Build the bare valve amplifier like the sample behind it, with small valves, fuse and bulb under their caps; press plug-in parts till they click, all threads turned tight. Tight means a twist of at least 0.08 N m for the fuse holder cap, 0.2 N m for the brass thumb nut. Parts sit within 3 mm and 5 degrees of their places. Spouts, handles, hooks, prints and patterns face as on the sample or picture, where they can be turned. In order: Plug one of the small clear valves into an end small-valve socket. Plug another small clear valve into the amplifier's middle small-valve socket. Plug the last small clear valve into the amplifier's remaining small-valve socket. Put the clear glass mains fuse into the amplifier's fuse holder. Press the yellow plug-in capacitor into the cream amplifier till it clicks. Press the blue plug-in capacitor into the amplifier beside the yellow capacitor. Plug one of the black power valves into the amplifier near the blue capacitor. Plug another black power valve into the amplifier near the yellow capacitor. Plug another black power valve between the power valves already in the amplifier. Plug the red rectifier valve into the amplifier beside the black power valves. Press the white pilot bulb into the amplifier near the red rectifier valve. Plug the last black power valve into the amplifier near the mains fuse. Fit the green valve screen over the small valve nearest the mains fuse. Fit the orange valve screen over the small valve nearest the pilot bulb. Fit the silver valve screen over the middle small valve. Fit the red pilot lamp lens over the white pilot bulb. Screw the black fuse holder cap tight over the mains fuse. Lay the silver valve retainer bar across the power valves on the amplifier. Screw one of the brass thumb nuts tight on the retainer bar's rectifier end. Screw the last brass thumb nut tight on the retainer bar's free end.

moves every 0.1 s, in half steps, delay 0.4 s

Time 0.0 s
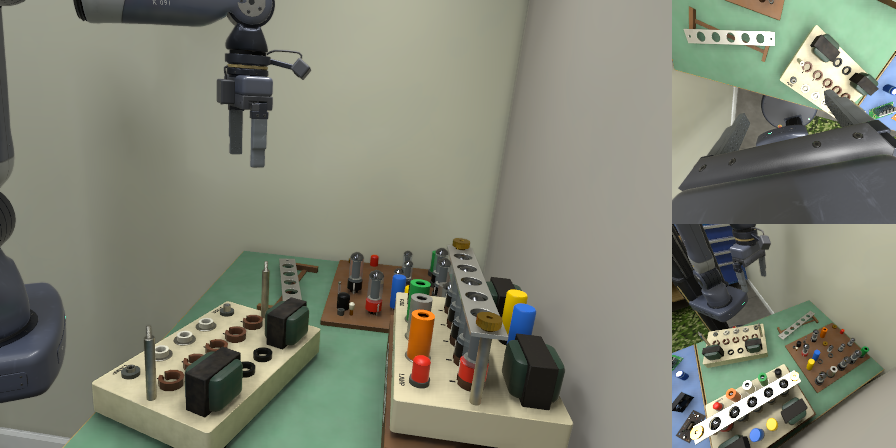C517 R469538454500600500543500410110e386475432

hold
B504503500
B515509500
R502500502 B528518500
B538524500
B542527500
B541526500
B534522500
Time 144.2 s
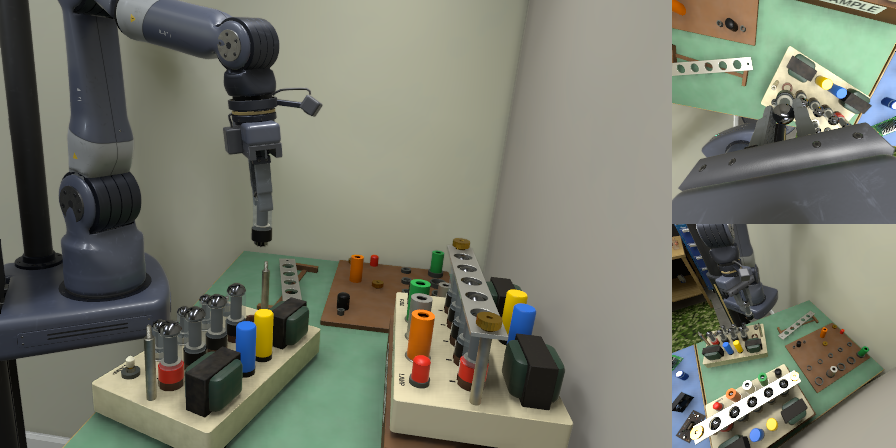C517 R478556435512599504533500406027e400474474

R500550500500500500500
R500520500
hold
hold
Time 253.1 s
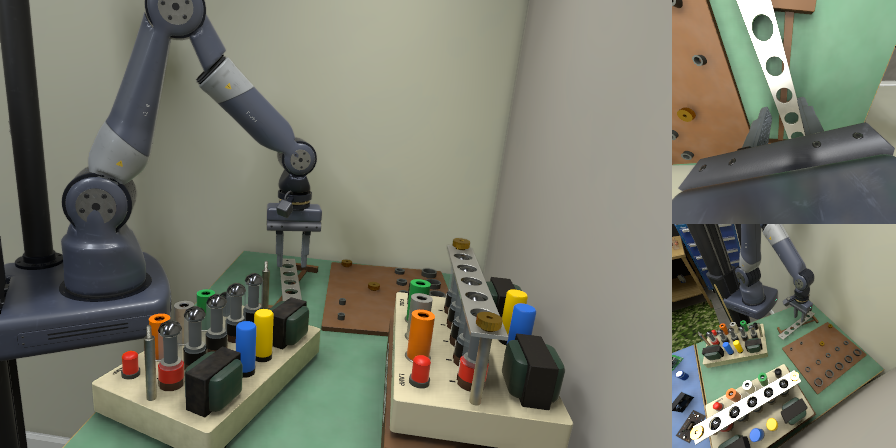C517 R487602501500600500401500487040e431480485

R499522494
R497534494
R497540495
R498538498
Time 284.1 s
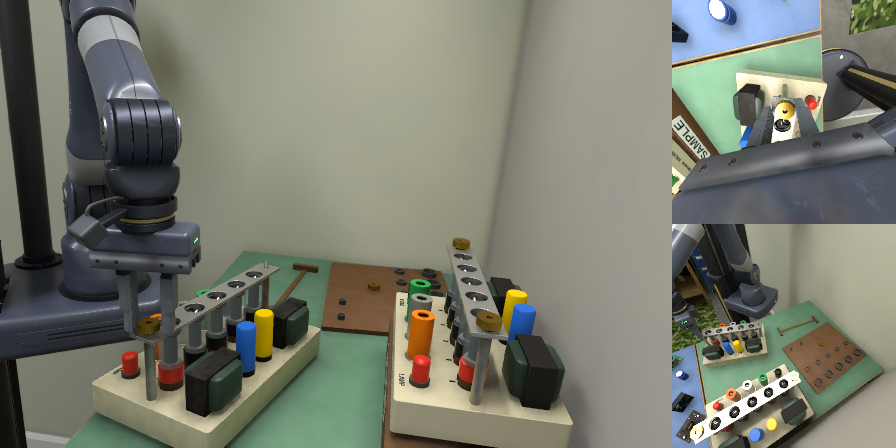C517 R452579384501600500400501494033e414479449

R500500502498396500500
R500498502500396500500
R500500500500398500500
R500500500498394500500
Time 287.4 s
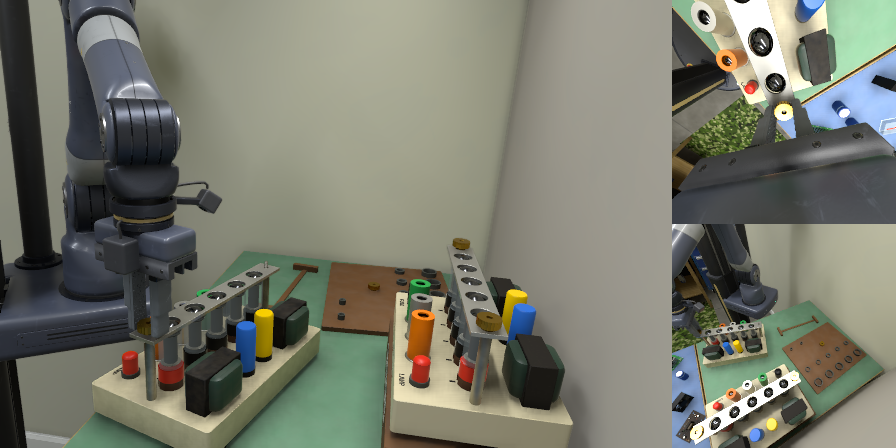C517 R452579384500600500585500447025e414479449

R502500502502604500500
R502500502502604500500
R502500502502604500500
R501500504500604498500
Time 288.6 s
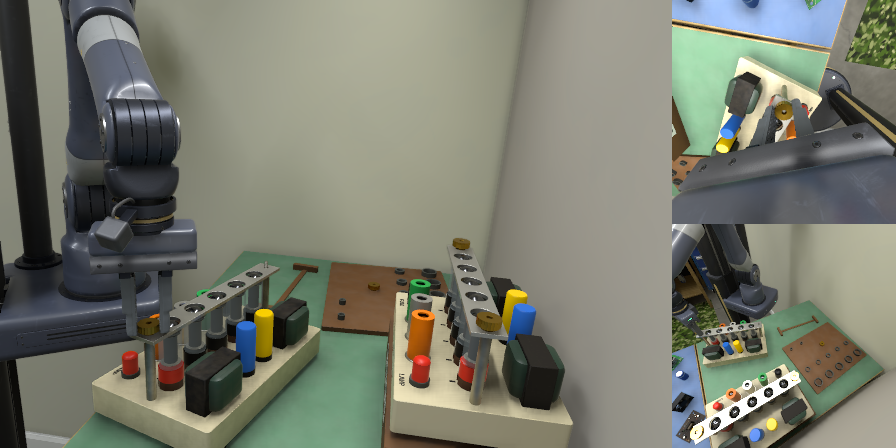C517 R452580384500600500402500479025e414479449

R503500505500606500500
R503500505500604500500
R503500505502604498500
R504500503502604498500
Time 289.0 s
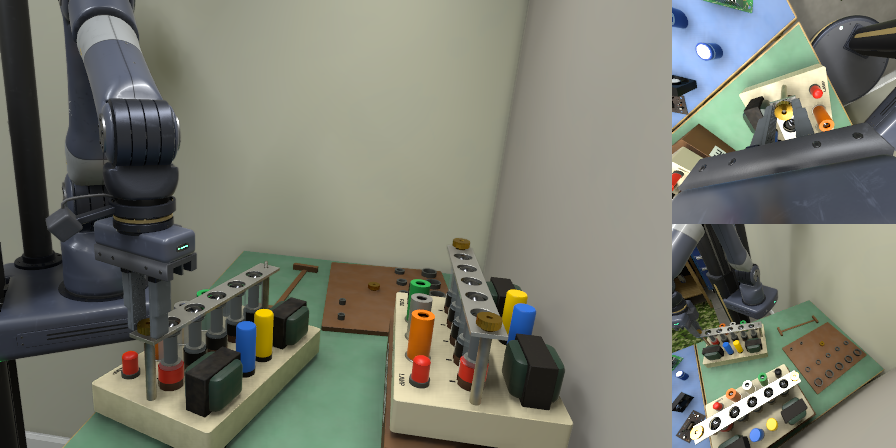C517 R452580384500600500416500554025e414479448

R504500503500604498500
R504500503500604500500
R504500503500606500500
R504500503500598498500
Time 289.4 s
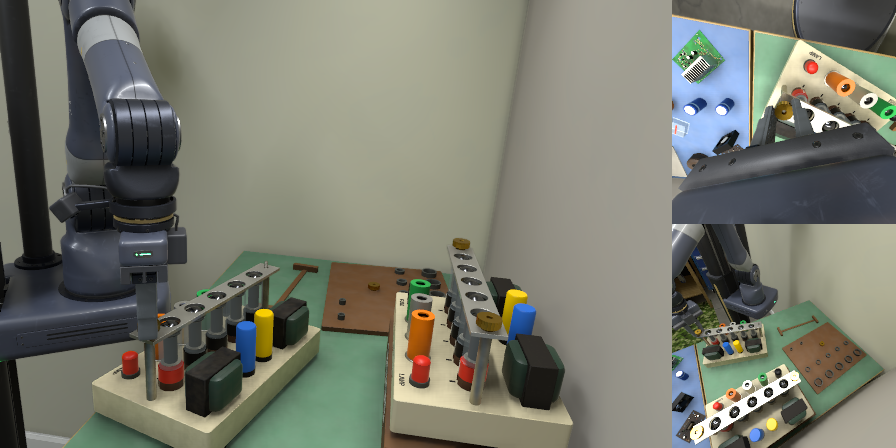C517 R451580384500600500479500598025e414479449

R504500503500560498500
R504500503500522498500
hold
hold
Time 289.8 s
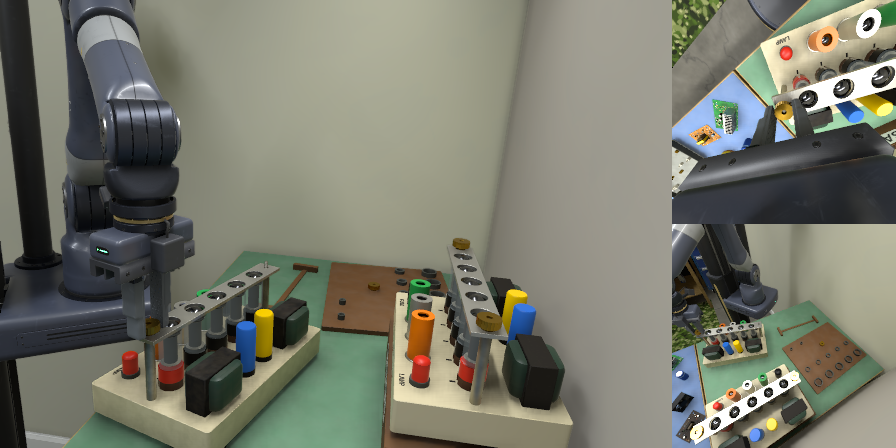C517 R451580384500600500555500584025e414479448

R504500503500500500510
R504500503500500500508
hold
hold
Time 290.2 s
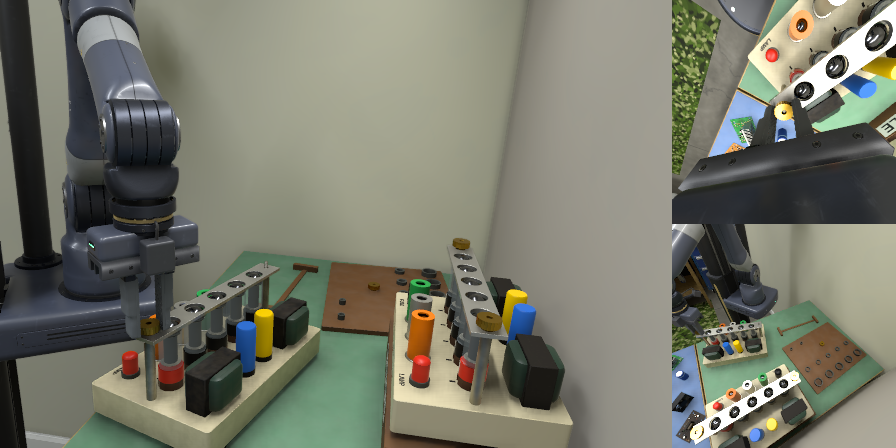C517 R452580384500600500575500566025e414479449

R500498500500492498500
R500498500500454500500
R500500502500416500500
R500500502500400500500
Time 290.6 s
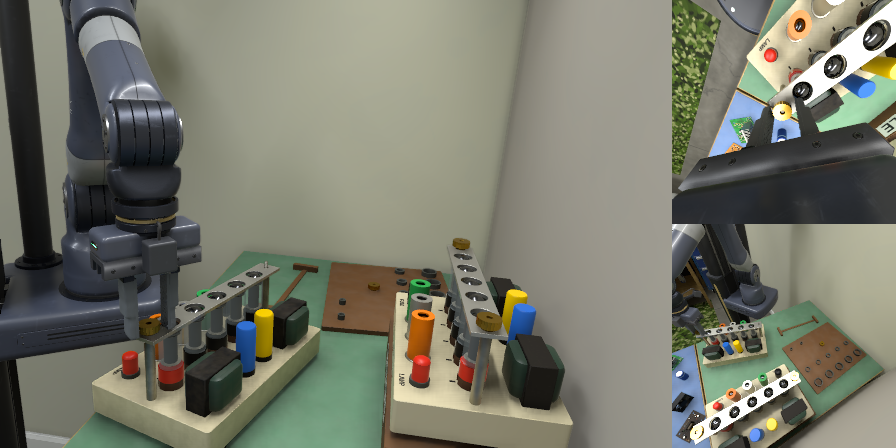C517 R452580384500600500576500565033e414479449

R500500500500398500500
R500500500500398500500
R500500502500398500500
R500498502498396500500
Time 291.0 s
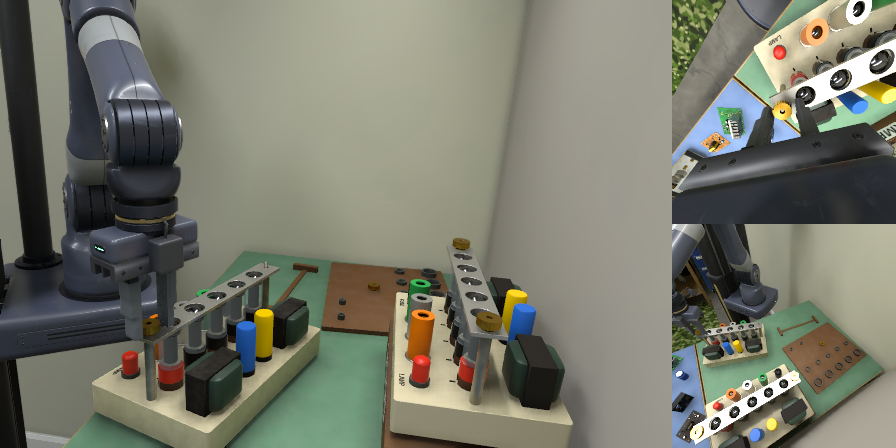C517 R452580384500600500550500587033e414479449

R500498500498396500500
R500500500500396500500
R500500500500396500500
R500500502500398500500
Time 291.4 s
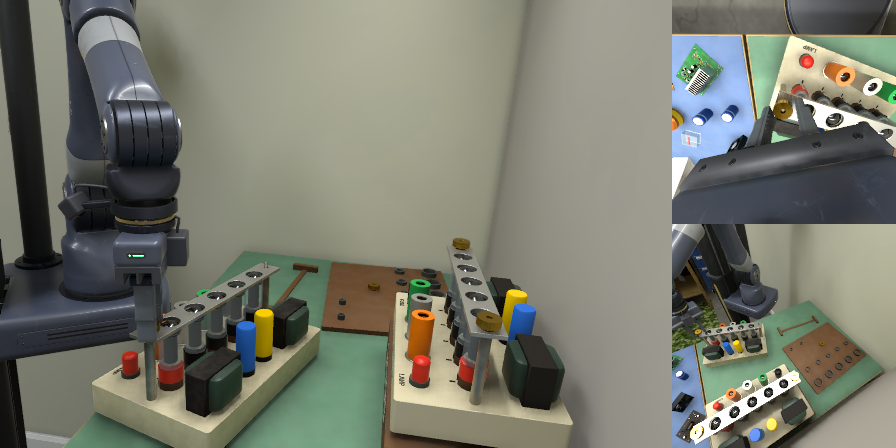C517 R452580384500600501475500597033e414479448

R500500502500396500500
R500500500500396500500
R500498500498398500500
R500498502498396500500
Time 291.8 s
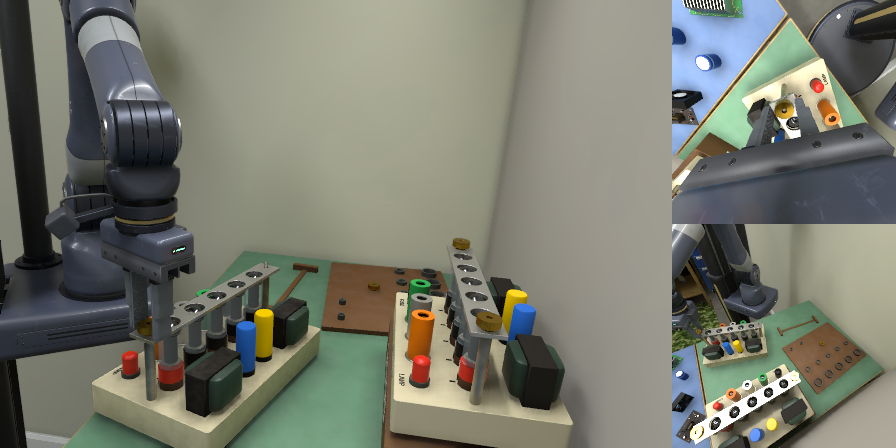C517 R452580384501600500413500550033e414479448

R500500502500396500500
R500500500500396500500
R500500500500394500500
R500498502498398500500
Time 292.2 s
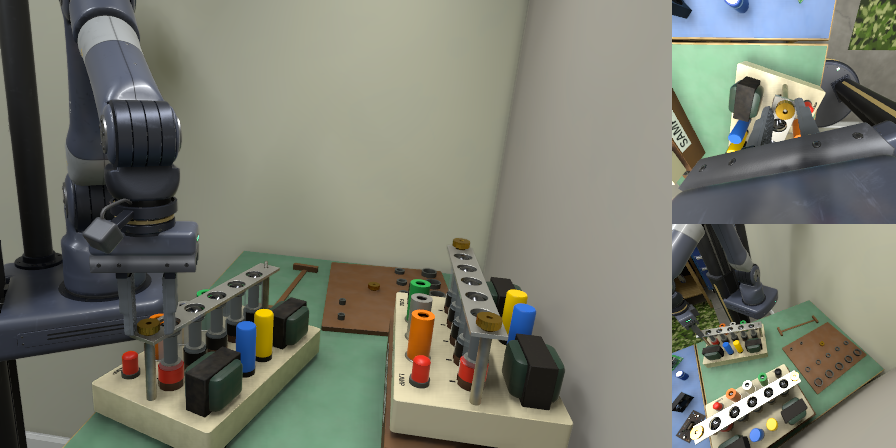C517 R452580384501600500403501474033e414479448

R500500502498398500500
R500500500500396500500
R500500500500396500500
R500498500498396500500
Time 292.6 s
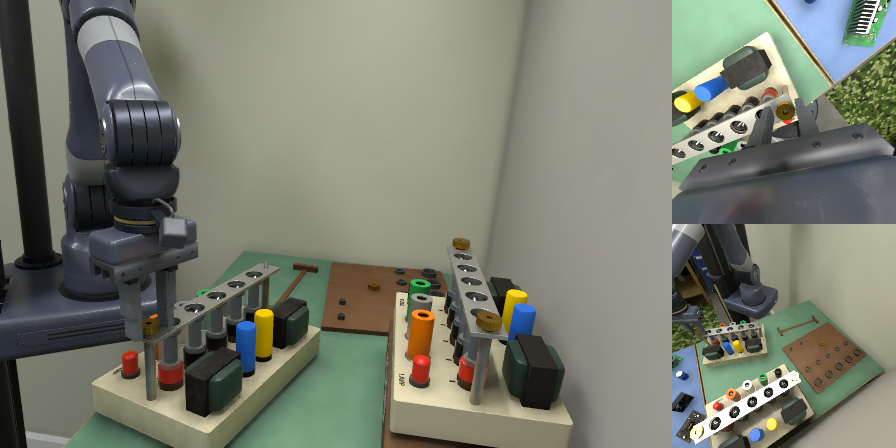C517 R452580384501600501451501413033e414479448

R500498502498396500500
R500500502498396500500
R500500500500396500500
R500500500500396500500
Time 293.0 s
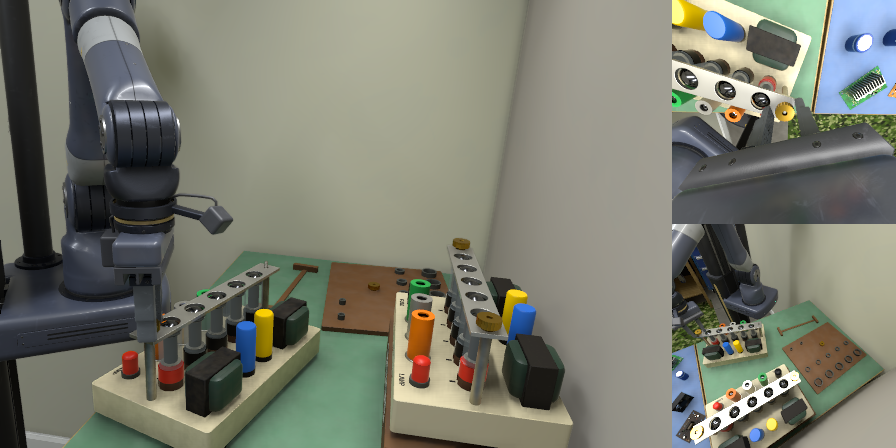C517 R452580384501600501526501403033e414479448

R500500500498398500500
R500498502498396500500
R500498502498402500500
R500500500500440500500
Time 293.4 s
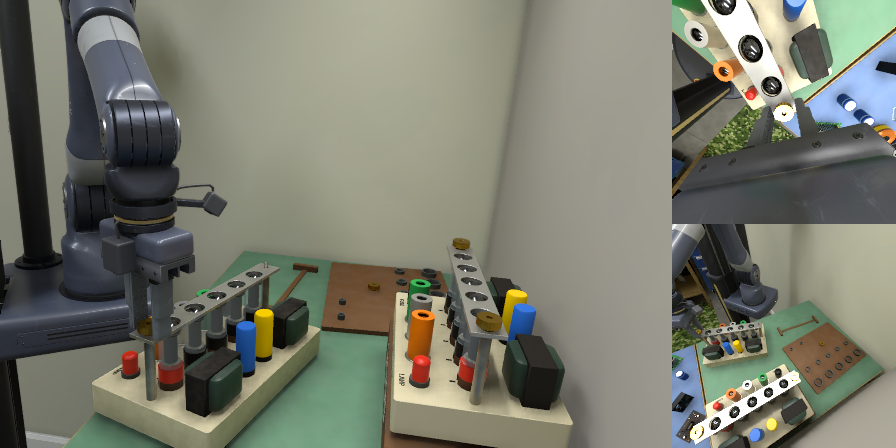C517 R452580384501600501587500451033e414479448

R500500500500478500500
hold
hold
R500500502500500500494
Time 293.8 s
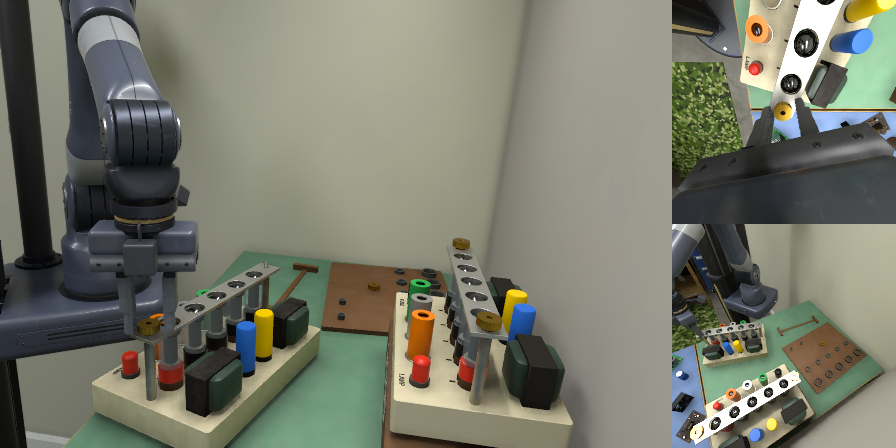C517 R452580384501600500597499525033e414479449

hold
R500498502500502500494
hold
R504498503500500500494
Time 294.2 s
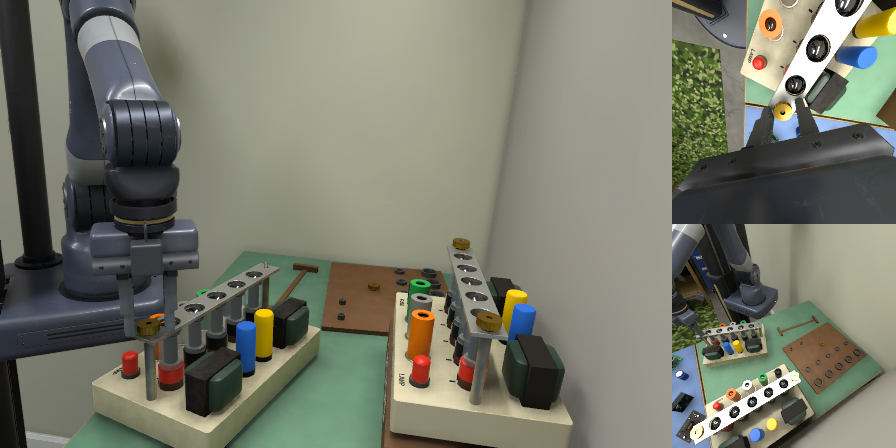C517 R452580384501600500594499534033e414479448

hold
R504498503500508500500
R504498503500544500500
R504498503500582500500
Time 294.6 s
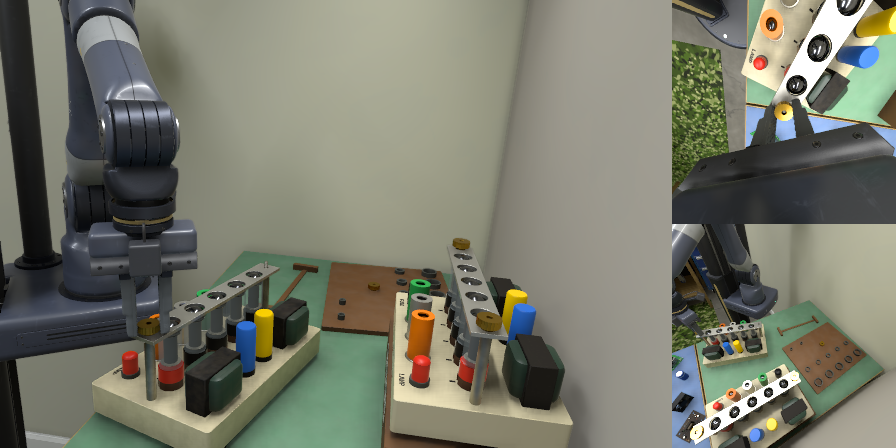C517 R452580384500600500594499534025e414479448

R504498503500602500500
R502498502500604500500
R502498502502604500500
R502498502502606500500
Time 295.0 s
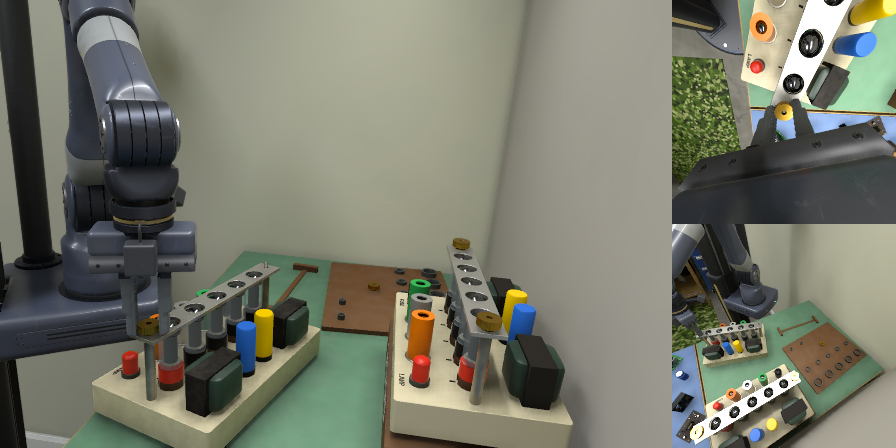C517 R452580384500600500599500512024e414479448

R502498502500606500500
R502498502500606500500
R502498502500606498500
R502498502500604498500
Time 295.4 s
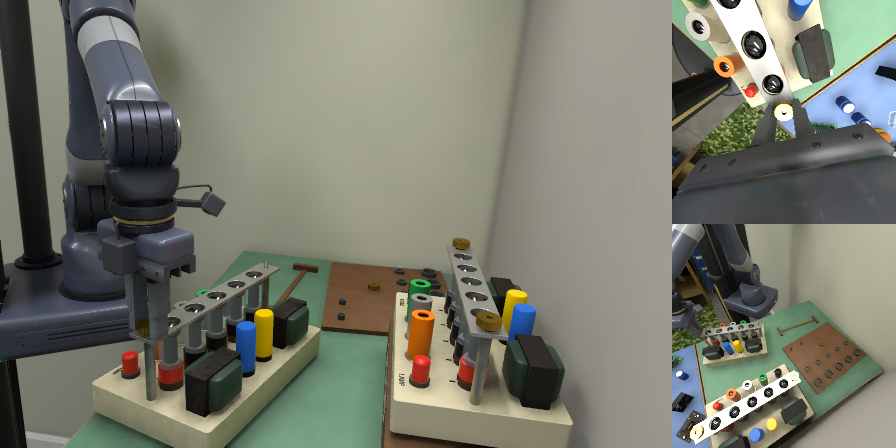C517 R452580384500600500579500439024e414479448

R502498502502604500500
R502498502502606500500
R502498502500606498500
R501498504500604498500
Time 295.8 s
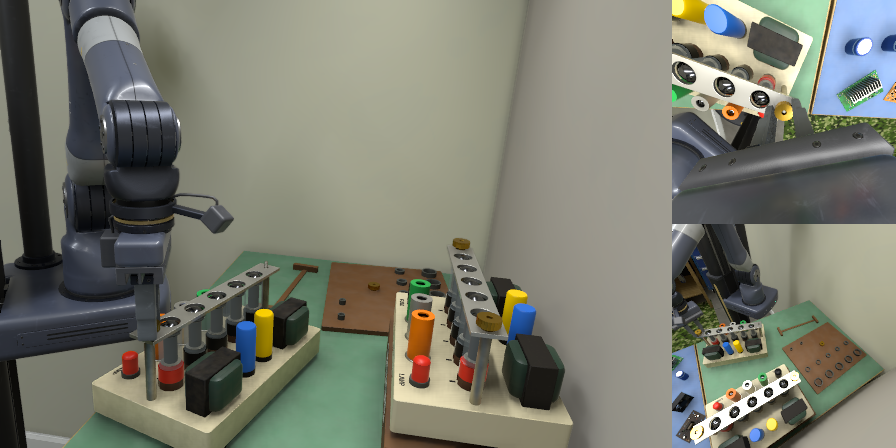C517 R452580384500600500512500401024e414479448

R501498504502606500500
R501498504502606500500
R501498504502606498500
R501498504500604498500
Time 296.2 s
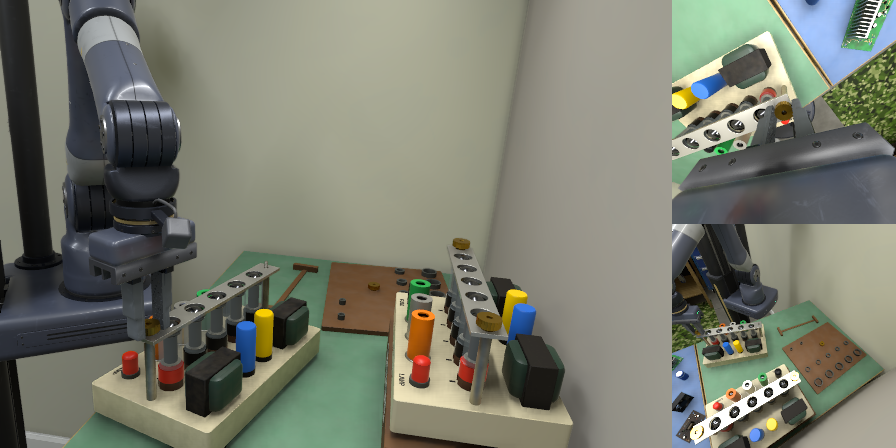C517 R452580384500600500439500421024e414479448

R503498505500604498500
R503498505502606498500
R503498505502606498500
R503498505500604498500
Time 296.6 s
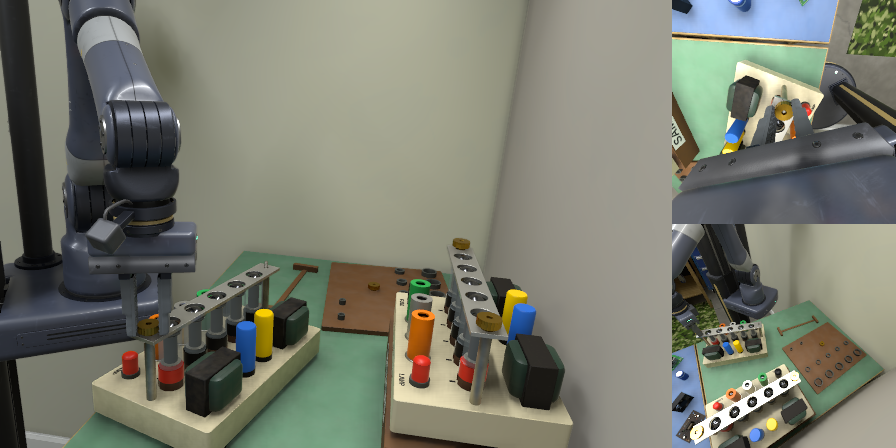C517 R452580384500600500401500488024e414479448

R503498505500604500500
R503498505502604498500
R503498505502606498500
R504498503500606500500
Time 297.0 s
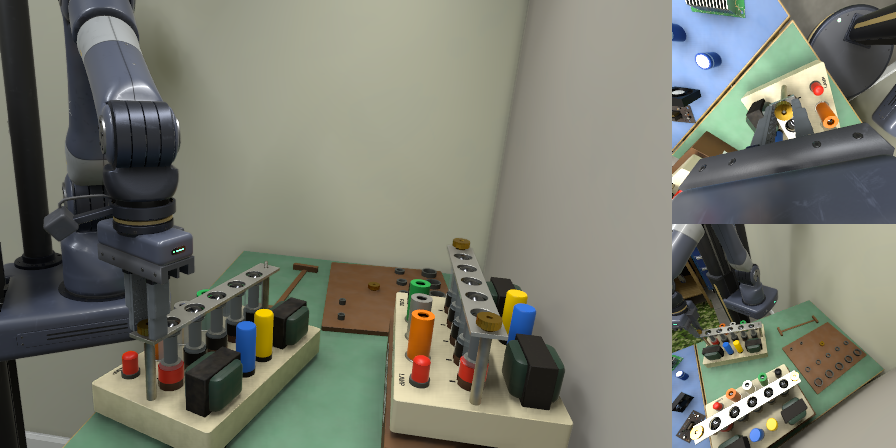C517 R452580384500600500422500563024e414479448

R504498503500604500500
R504498503500604498500
R504498503500606498500
R504498503500598498500
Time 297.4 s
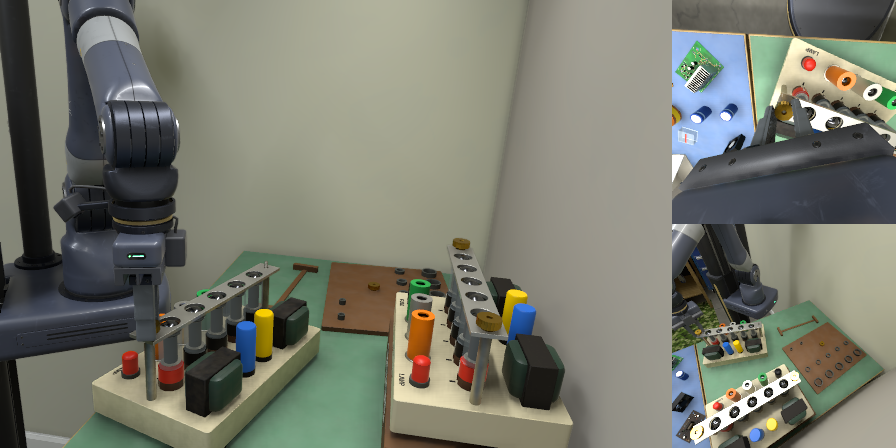C517 R451580384500600500490500599024e414479448

R504498503500562498500
hold
hold
hold
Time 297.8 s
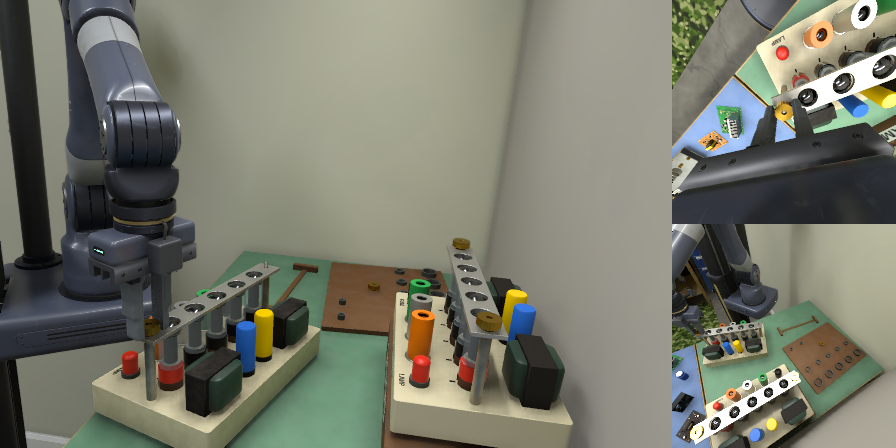C517 R452580384500600500563500578024e414479448

R504498503500502498510
R504498503500502498508
hold
hold
R500500500500474500500
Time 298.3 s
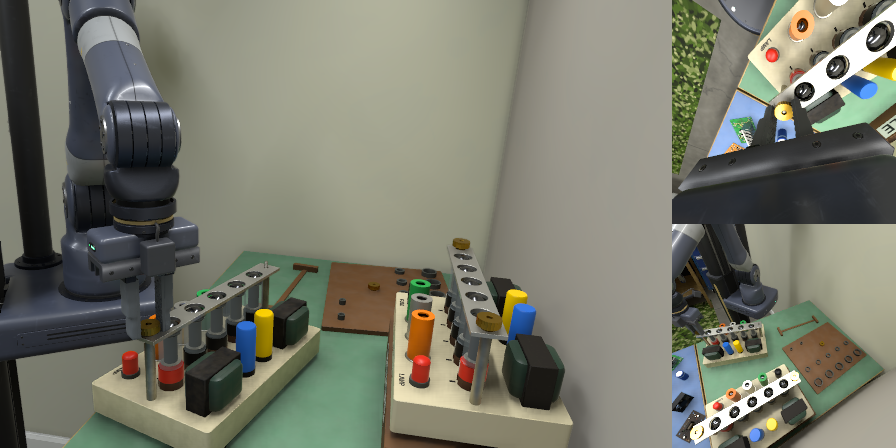C517 R452580384500600500575500566024e414479448

R500500502500430500500
R500500502500402500500
R500500500500392500500
R500500500500390500500
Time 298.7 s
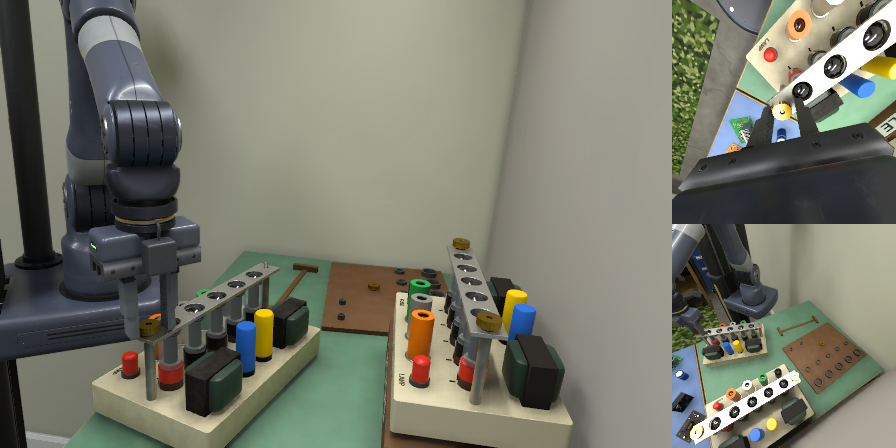C517 R452580384501600500576500565032e414479449

R500500500498388500500
R500500502498390500500
R500500502500390500500
R500500502500390500500
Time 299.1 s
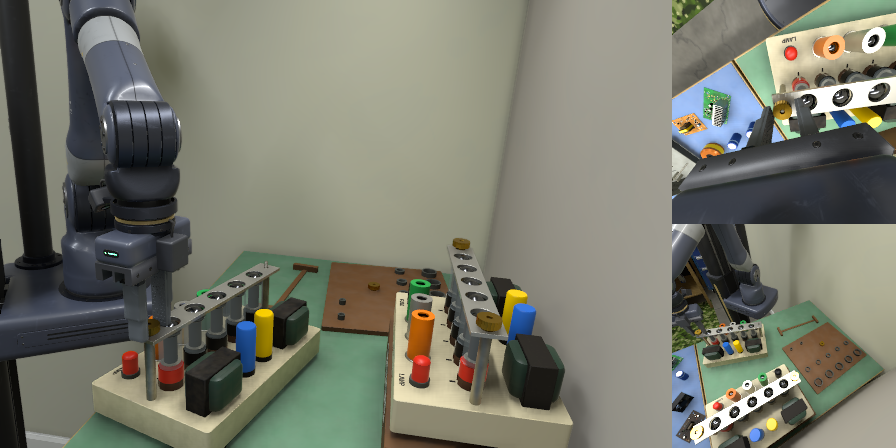C517 R452580384501600500521500598032e414479448

R500498500500390500500
R500498500498392500500
R500500500498390500500
R500500502500392500500
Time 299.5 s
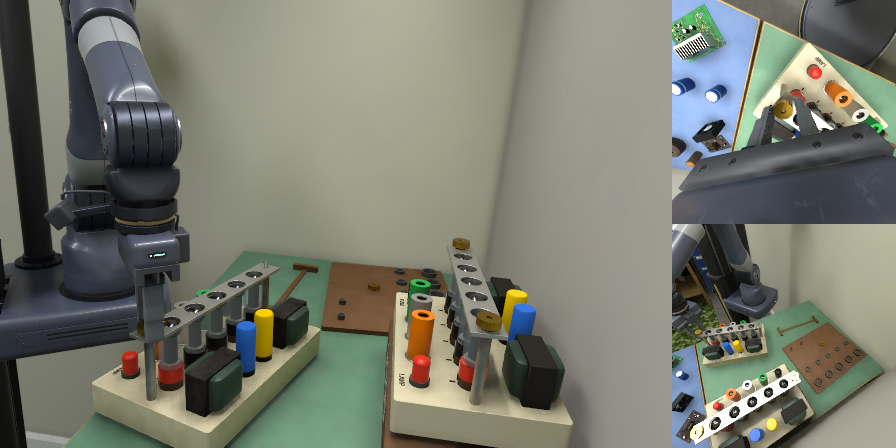C517 R452580384501600500441500581032e414479448

R500500502500390500500
R500500500500414500500
R500498500500460500500
hold
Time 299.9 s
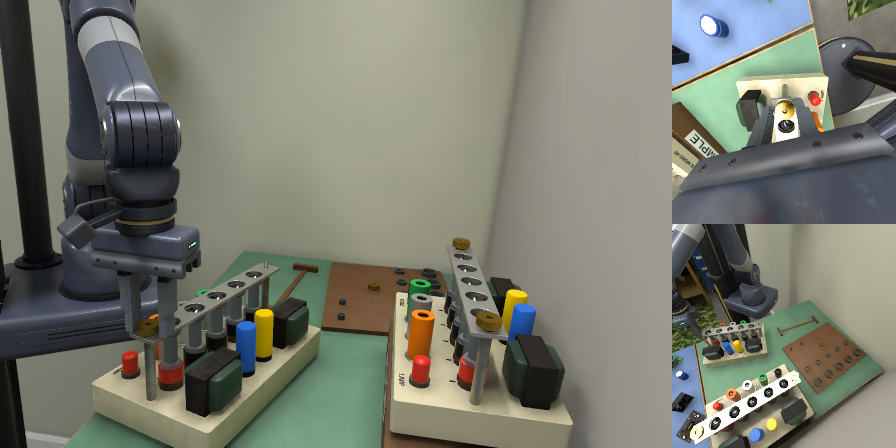C517 R452580384501600500401501511032e414479448

hold
hold
R500500502498500500468
hold
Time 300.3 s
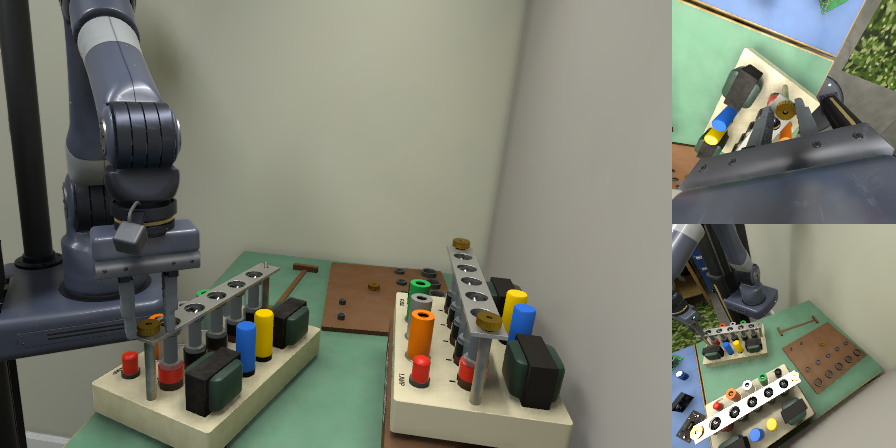C517 R452580384501600501412501453032e414479448

hold
hold
R502500502502500500500
hold
R504500503500524500500
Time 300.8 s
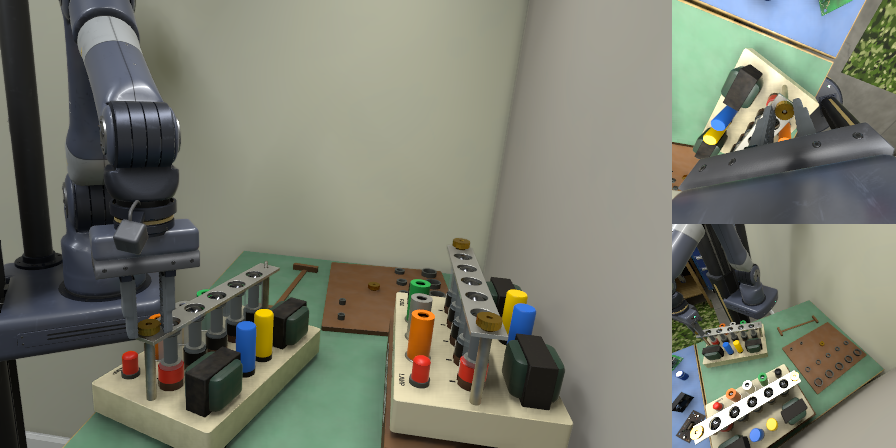C517 R452580384501600500412501453025e414479448

R504500503500564500500
R504500503500594500500
R504500503500602500500
R504500503502604500500
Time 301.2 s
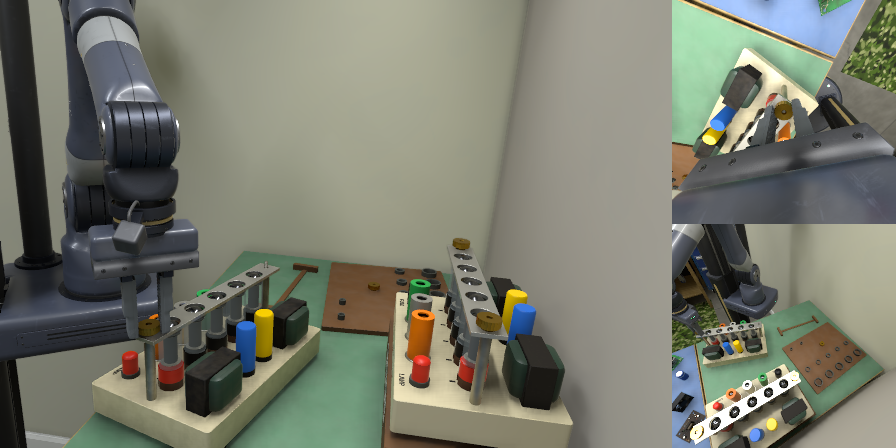C517 R452580384500600500412500453025e414479448

R504500503502604500500
R502500502500604500500
R502500502500604500500
R502500502500604500500
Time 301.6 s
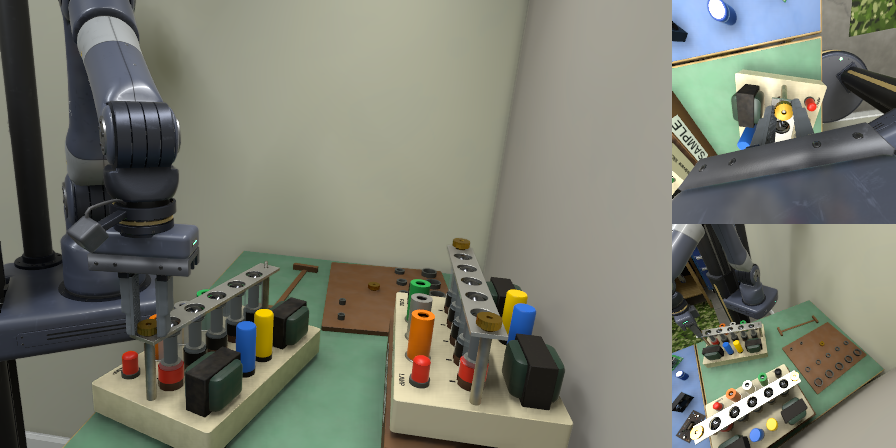C517 R452580384500600500401500512025e414479448

R502500502500604498500
R504500503500602498500
R502500502502602500500
R502500502502606500500
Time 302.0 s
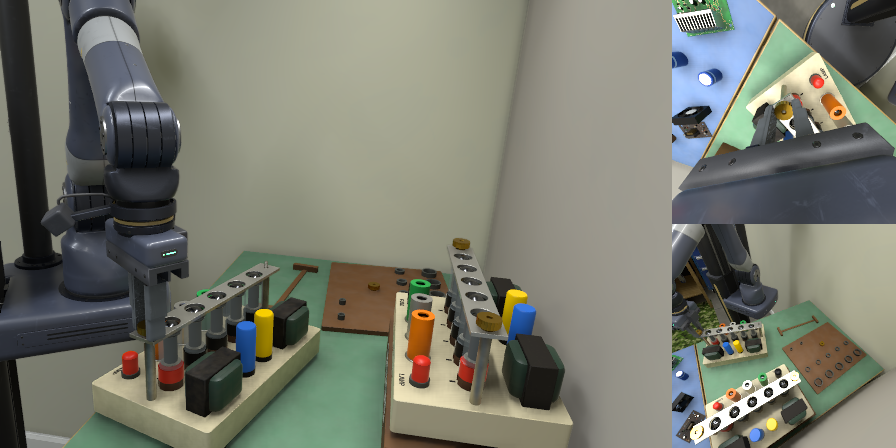C517 R452580384500600500437500578025e414479448

R499500504500604500500
R499500504500582500500
R499500504502542500500
R501500504502514500500
